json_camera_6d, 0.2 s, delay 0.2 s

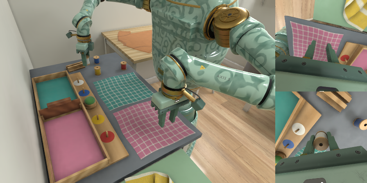R -281 -163 937, -10 78 62, 10 -61 78, 35. L 97 97 570, -2 78 62, -88 28 -39, 33. Base. Camera 545, 4 -79 -61
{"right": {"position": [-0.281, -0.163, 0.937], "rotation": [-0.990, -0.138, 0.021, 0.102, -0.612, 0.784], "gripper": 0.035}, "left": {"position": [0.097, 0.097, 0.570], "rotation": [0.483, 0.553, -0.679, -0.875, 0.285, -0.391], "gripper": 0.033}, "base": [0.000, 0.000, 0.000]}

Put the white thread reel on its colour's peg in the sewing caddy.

{"right": {"position": [-0.308, -0.123, 0.888], "rotation": [-0.976, 0.049, -0.214, -0.199, -0.611, 0.766], "gripper": 0.025}, "left": {"position": [0.097, 0.097, 0.570], "rotation": [0.483, 0.554, -0.678, -0.875, 0.284, -0.391], "gripper": 0.033}, "base": [0.000, 0.000, 0.000]}
